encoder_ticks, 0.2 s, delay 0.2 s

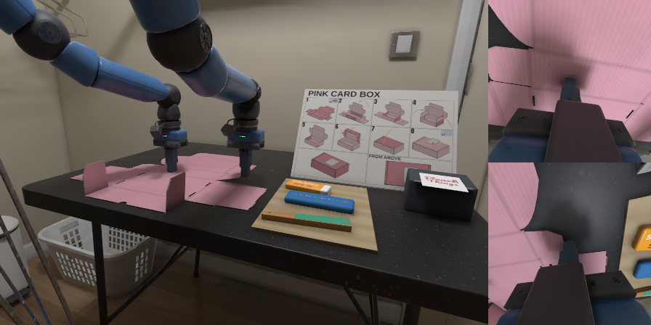R joints -1 27 55 0 -82 1, 585 -210 30, 0 -1 -100, -1 -100 1, 0. L joints -20 34 39 0 -74 19, 577 38 15, 0 0 -100, -1 -100 0, 0. Torso joints 717. Base. Camera -118 -476 259, 90 35 -26, 36 -93 1
2039,2353,2675,2044,1117,2064,0,1825,2438,2495,2047,1210,2267,0,717,0,0,2048

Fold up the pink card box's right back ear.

2004,2344,2766,2048,1031,2094,0,1826,2444,2472,2049,1226,2266,0,717,0,0,2048
